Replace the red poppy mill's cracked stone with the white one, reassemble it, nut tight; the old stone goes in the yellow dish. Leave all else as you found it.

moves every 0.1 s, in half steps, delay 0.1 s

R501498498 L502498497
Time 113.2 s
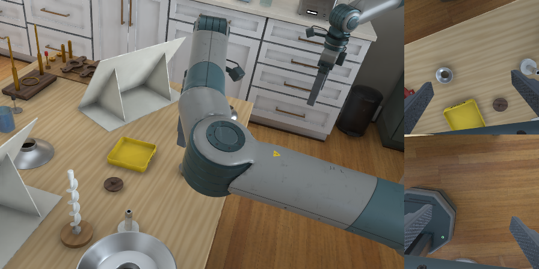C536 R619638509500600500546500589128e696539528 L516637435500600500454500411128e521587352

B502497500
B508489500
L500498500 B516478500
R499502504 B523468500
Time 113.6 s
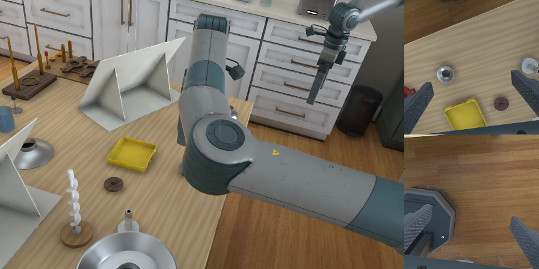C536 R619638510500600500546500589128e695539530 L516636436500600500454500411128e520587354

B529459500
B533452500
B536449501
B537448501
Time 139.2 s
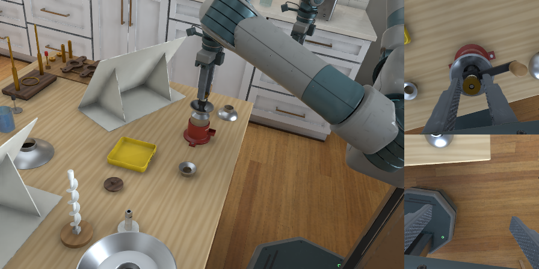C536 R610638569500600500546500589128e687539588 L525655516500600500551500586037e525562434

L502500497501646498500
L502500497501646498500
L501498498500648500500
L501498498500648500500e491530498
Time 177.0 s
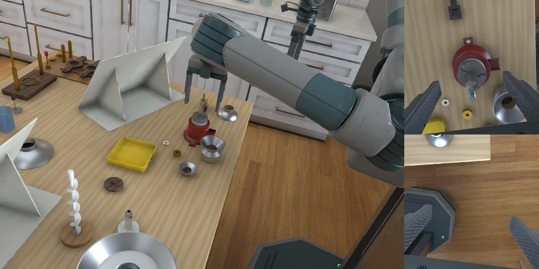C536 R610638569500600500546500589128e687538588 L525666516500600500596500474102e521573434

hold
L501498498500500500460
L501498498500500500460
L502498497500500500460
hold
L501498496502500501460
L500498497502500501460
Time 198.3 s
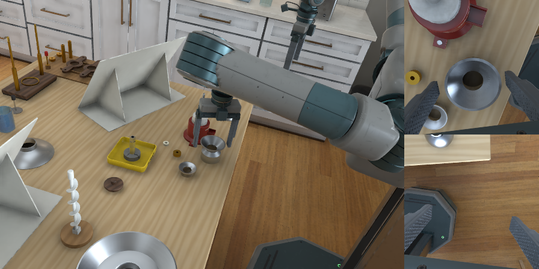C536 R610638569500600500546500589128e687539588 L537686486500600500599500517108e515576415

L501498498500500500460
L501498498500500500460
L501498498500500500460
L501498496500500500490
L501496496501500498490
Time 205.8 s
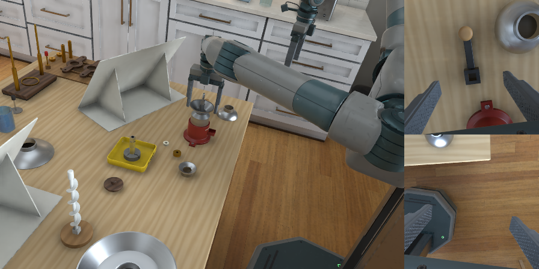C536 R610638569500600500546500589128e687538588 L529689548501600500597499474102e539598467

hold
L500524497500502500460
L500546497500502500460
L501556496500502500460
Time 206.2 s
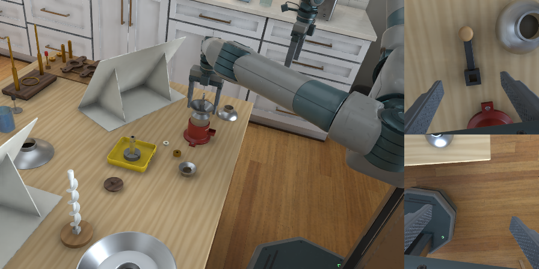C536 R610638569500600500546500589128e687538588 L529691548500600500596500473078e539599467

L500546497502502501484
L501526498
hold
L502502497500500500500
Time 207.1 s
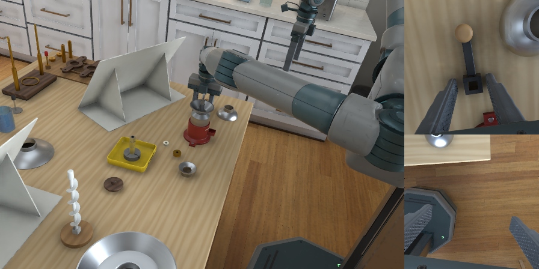C536 R610638569500600500546500589128e687538588 L529699548500600500596500472047e540605468

L502496497500500500460
L500498497500500500490
L500494497500500500490
L500486497502500501490
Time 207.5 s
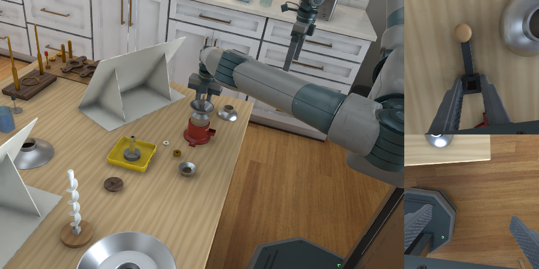C536 R610638569500600500546500589128e687538588 L529699548500600500596500472027e540605468

L501474498
L501462498
L502440494
L502410491
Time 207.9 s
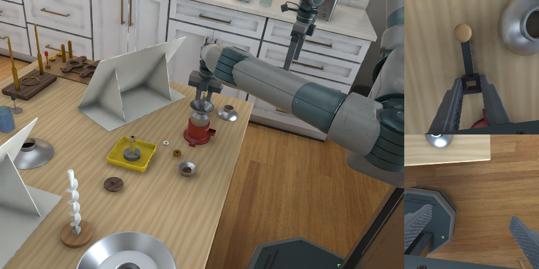C536 R610638569500600500546500589128e687538588 L529695548500600500596500472027e540602467

L497382483
L499366472e480408470
L498362459
L496364448498498499500
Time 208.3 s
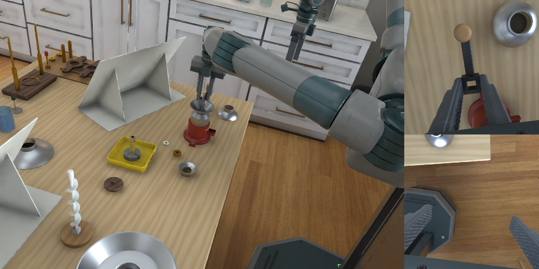C536 R610638569500600500546500589128e687538588 L528677546499600501596501472027e536591463

L496368435
L493374425
L491384411
L490396398
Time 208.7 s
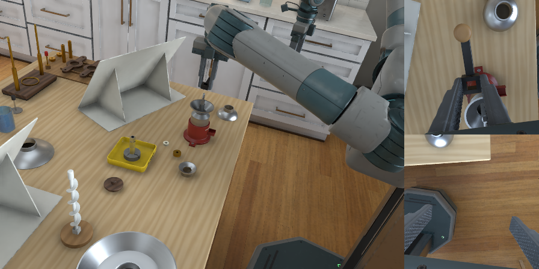C536 R610638569500600500546500589128e687539588 L527656536499600500596501473027e531574453

L490422398
L492456410
L493496428e478486442
L497530450500498497500
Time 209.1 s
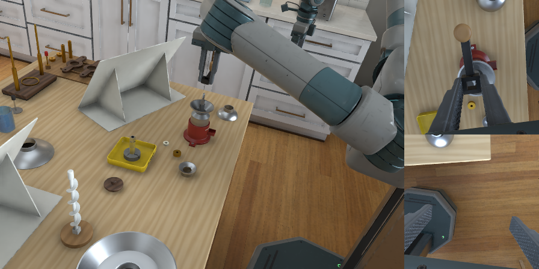C536 R610638569500600500546500589128e687539588 L525644520499600500596501473027e526564437

L498550469
L500554483
L500548493500500500500
L501538496
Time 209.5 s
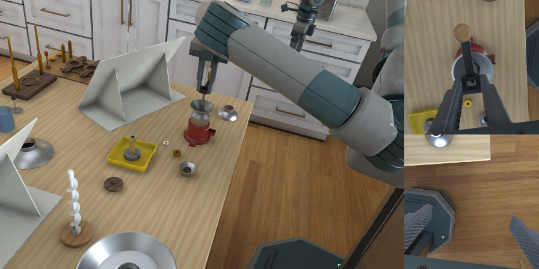C536 R610638569500600500546500589128e687539588 L525652516501600500597499474027e523566432

L501528496
hold
hold
hold
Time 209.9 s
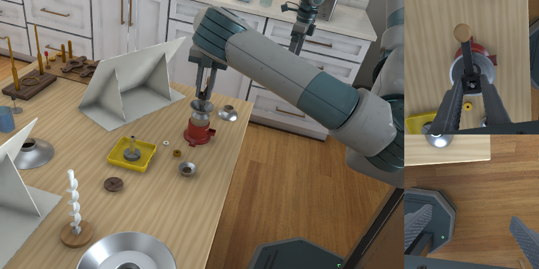C536 R610638569500600500546500589128e687539588 L525656515500600500597500474027e522569433

L501498498
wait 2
L504502498
L505506496500498500500
L506508495
L505510496
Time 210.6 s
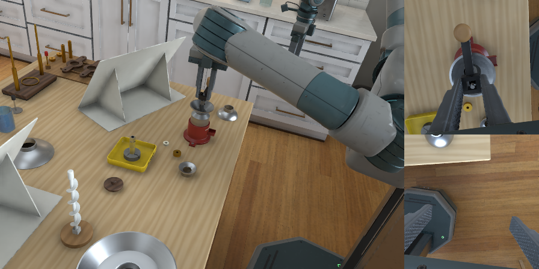C536 R610638569500600500546500589128e687539588 L525657516500600500597500474027e522569433

L502510497
L501510498
L500512497
L501516498
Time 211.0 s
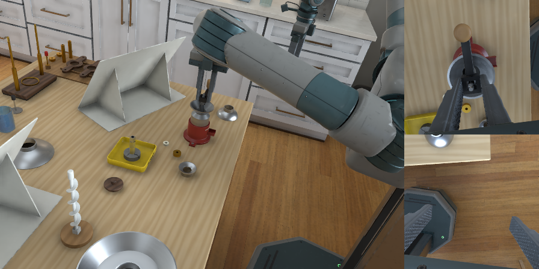C536 R610638569500600500546500589128e687539588 L526659515500600500597500475027e522570433

L502516497
L502514497
L501508498
hold
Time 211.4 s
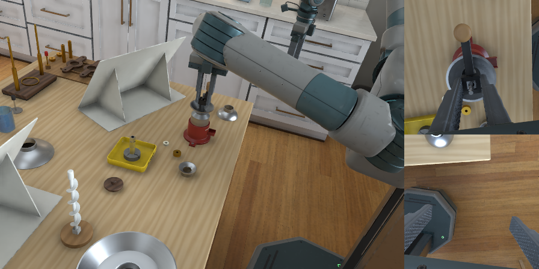C536 R610638569500600500546500589128e687539588 L526662515500600499597500475027e522572433

L501500498
hold
hold
L500500497502500501515
hold
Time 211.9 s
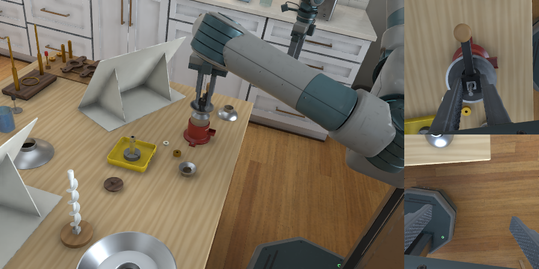C536 R610638569500600500546500589128e687539588 L526662515500600500597500475027e522572433

hold
hold
L502486497
L502468497
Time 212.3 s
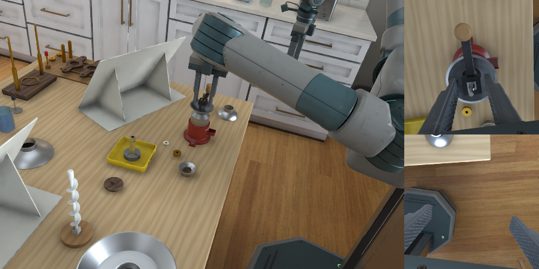C536 R610638569500600500546500589128e687539588 L525663515500600500597500475042e521572433

L501446498
L501430498
L496428495
L485440487
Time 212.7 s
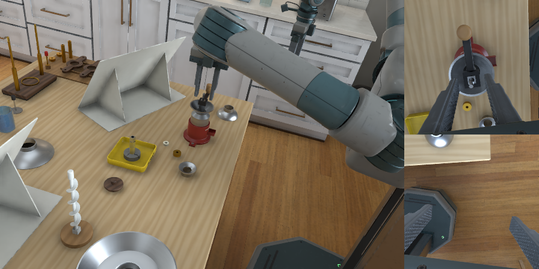C536 R610638569500600500546500589128e687539588 L526654515500600500597500475042e522568432

L466468475e495488479
L442498460e485506469
L424526452e478524462
L416552446e474542461
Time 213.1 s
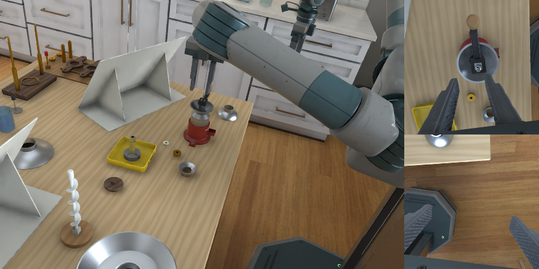C536 R610638569500600500546500589128e687539588 L519650512500600500597500475042e522565429

L418572447e473554465
L425586450500502500500e475560469
L432596455
L442604460
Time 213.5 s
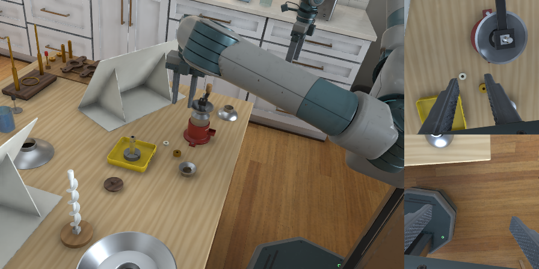C536 R610638569500600500546500589128e687539588 L506662504500600500597500474042e517572422

L454610468
L466612475
L476602482
L488584489
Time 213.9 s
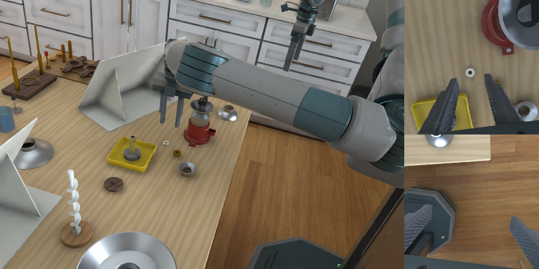C536 R610638569500600500546500589128e687539588 L498680499500600500597500474042e514584419

L495558494
hold
L500510497
hold
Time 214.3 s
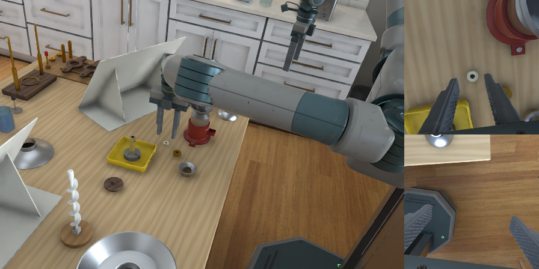C536 R610638569500600500546500589128e687539588 L497689498500600500597500474042e514591420

hold
L500524497
L500546497
L501556496
L500546497e503528517
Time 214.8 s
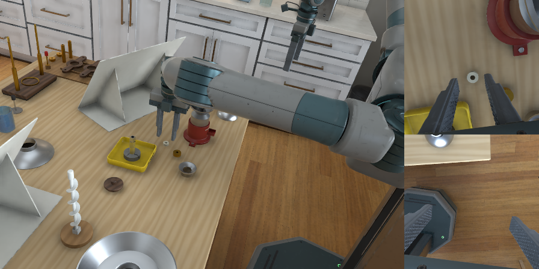C536 R610638569500600500546500589128e687539588 L497693498500600500597500474042e514593420

L502528497
L501512498
hold
hold
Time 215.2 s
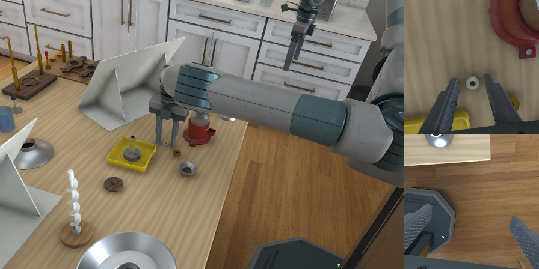C536 R610638569500600500546500589128e687538588 L497699498500600500597500474042e514596422

hold
L501498498500500500460
L501498498500500500460
L501498498500500500466
hold
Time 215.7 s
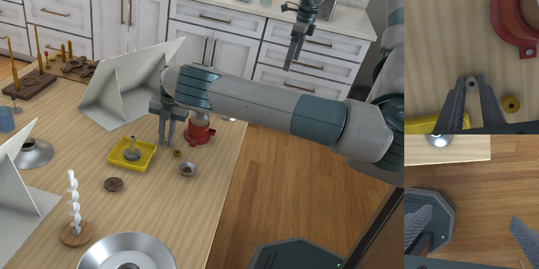C536 R610638569500600500546500589128e687538588 L497699498500600500597500474019e514596422

L501494496
L501486496
L500474497
L501462498
L503444500
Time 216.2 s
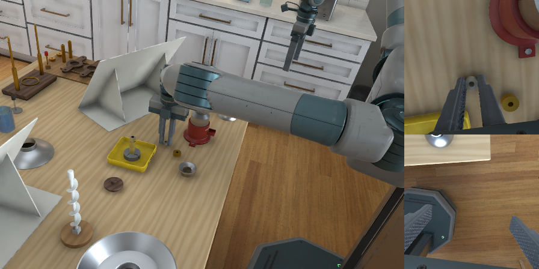C536 R610638569500600500546500589128e687538588 L497698498500600500597500474019e514595421

L506418502
L512396504
L520382510
L531378515
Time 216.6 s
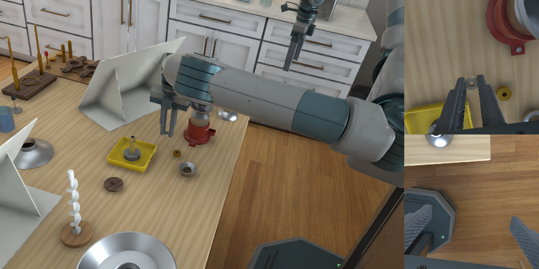C536 R610638569500600500546500589128e687538588 L497688498500600500597500474019e514589420

L541380522
L550386530e519432521
L561392535
L571400542
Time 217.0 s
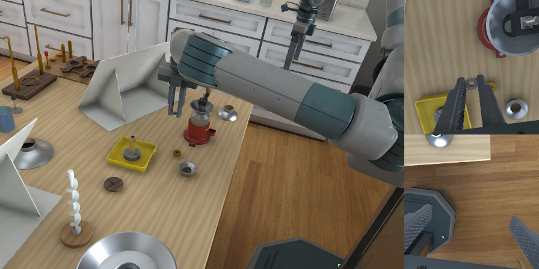C536 R610638569500600500546500589128e687538588 L503667502500600500597500474019e516577420

L580410546
L582426548
L578448545
L566472539
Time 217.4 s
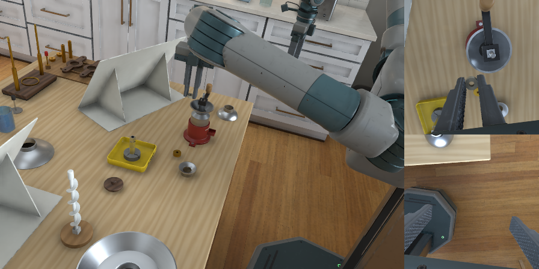C536 R610638569500600500546500589128e687539588 L515652510500600500597500474019e520567426

L548498526
L531508515501500498500
hold
hold
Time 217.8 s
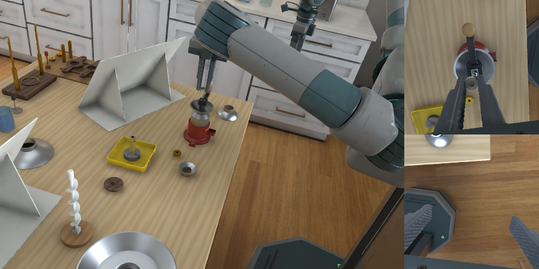C536 R610638569500600500546500589128e687538588 L524649515500600500597500474019e523565431

hold
L501500498
hold
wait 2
L502504497
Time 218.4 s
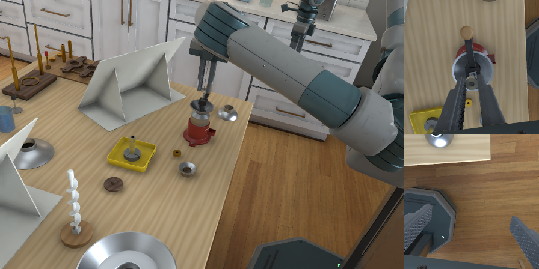C536 R610638569500600500546500589128e687539588 L525650516500600500597500474019e523566432

L505508496
L505514496
L505516496
L502522497
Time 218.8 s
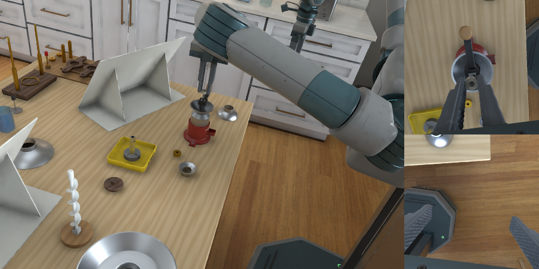C536 R610638569500600500546500589128e687539588 L525652516500600500597500474019e522566432

L502528497
L501530496e498516509
L501528496e500512507
L500518497
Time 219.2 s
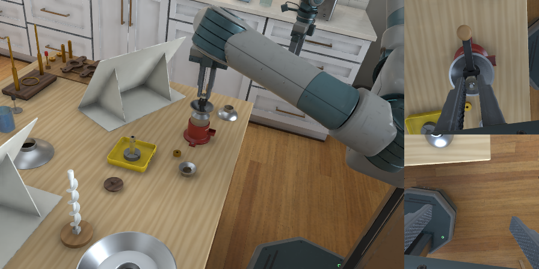C536 R610638569500600500546500589128e687539588 L525656515500600500597500474019e522569432

L501508498
hold
hold
L502498497500500500527
